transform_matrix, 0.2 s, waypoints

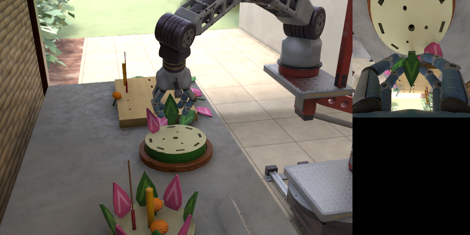R 878 393 936, 0 -34 -94, 100 0 -1, 50, tips 18 -33 147, 18 33 147, -18 26 151, -18 -25 152. Base. Camera 1038 1387 1379, -15 -89 -43, -98 18 -2
matrix: -0.004 1.000 -0.005 0.878 0.940 0.002 -0.342 0.393 -0.342 -0.006 -0.940 0.936; gripper: 0.050; thumb: 0.018 -0.033 0.147; index: 0.018 0.033 0.147; middle: -0.018 0.026 0.151; ring: -0.018 -0.025 0.152
base: 0.000 0.000 0.000

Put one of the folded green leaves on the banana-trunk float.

matrix: -0.019 1.000 -0.018 0.879 0.937 0.011 -0.350 0.396 -0.350 -0.024 -0.937 0.934; thumb: 0.018 -0.032 0.146; index: 0.018 0.033 0.146; middle: -0.018 0.014 0.149; ring: -0.018 -0.013 0.150
